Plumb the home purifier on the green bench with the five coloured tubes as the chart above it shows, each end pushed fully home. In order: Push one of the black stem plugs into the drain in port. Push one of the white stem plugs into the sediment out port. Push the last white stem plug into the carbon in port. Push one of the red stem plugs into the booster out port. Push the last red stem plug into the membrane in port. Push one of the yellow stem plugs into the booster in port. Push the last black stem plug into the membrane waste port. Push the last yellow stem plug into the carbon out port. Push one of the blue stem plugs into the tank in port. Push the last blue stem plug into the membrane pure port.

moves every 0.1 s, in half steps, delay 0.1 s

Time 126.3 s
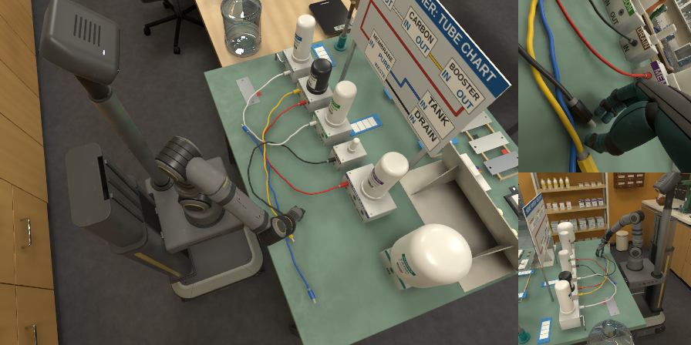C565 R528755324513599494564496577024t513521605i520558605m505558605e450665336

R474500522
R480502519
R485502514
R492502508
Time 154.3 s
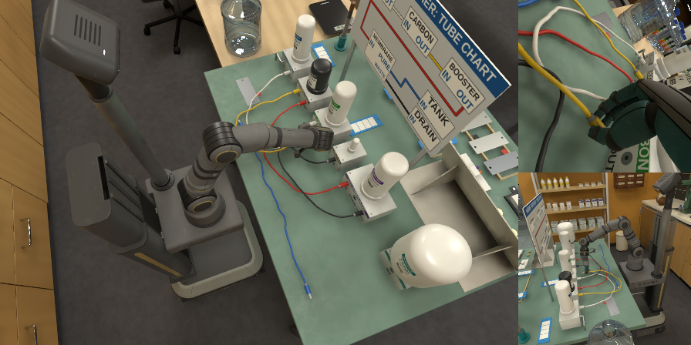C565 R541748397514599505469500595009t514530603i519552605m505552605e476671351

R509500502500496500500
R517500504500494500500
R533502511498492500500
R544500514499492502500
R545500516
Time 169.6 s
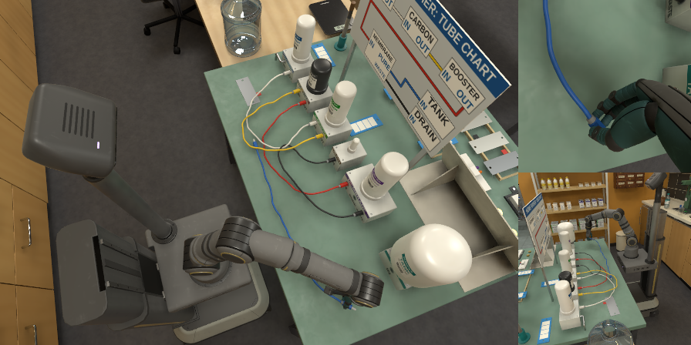C565 R566743259489577437530562572009t513530603i521551605m506552604e492675290

R571504471447436512500
R571504471446438506500
R569504470445438502500
R567504470446438498500
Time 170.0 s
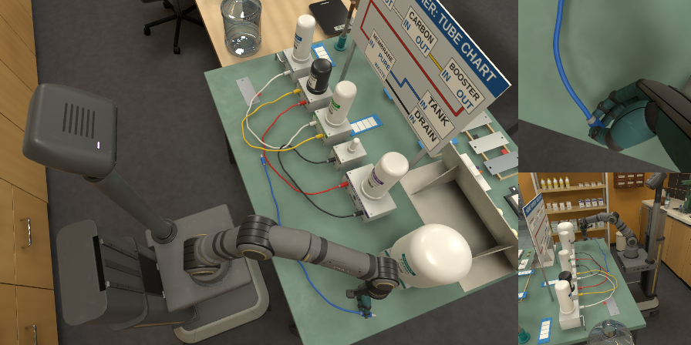C565 R578743253512554417502583555009t513530603i521551605m506552604e500680294

R561506480449442493500
R549508497457448491500
R530510530467460491500
R510514559478472493500
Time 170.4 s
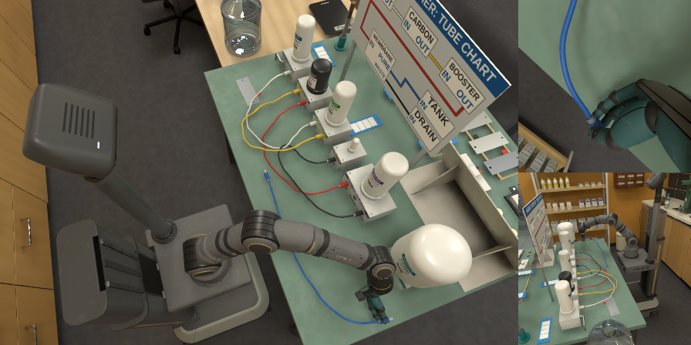C565 R588744251540531414491595530009t513530603i521551605m506552604e501681298

R490518591t503519492i497487495
R478520608495492497500
R474518609
R476516600500500500500
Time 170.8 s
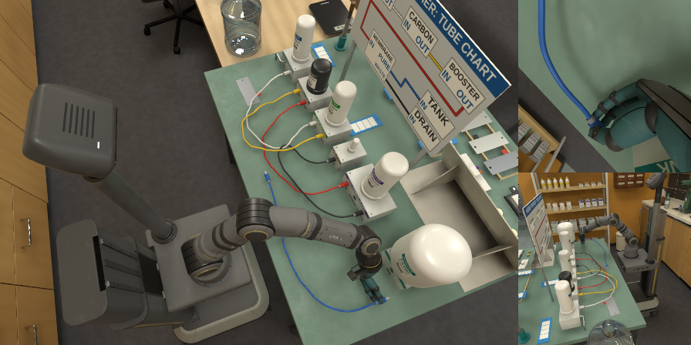C565 R586747268547525416491597524009t514530603i521551605m506552604e497679305

R480514574
R487510552
hold
R496502511
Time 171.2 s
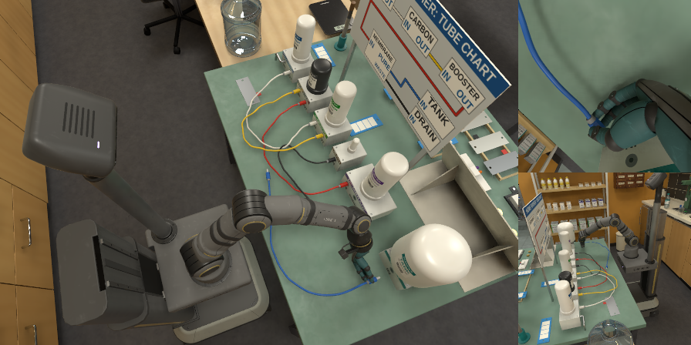C565 R583749279547525415491597524009t514530603i521551605m506552604e495679309

hold
hold
hold
R509498502502498500500
R520498506501498498500
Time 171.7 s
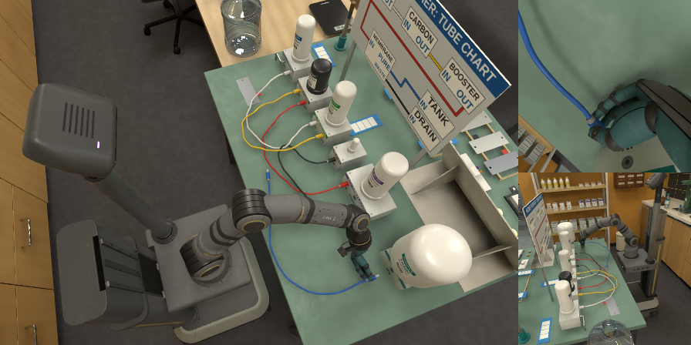C565 R583749279547525415491597524009t514530603i521551605m506552604e495679309

R535498510501498496500
R547500516501498496500
R547498516
R540500515
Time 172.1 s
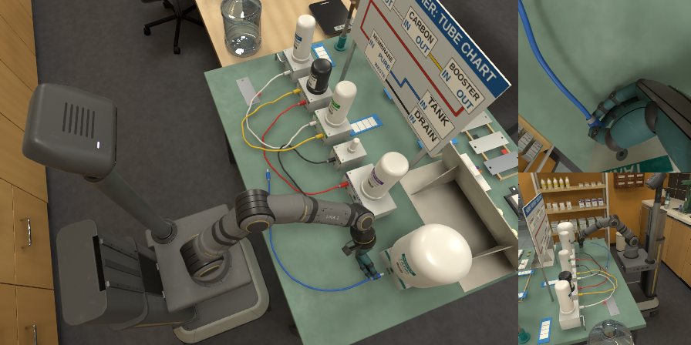C565 R589749281548525416493597525009t514530603i521551605m506552604e499683310

R531498511
R525500509
R518498506
R513498503
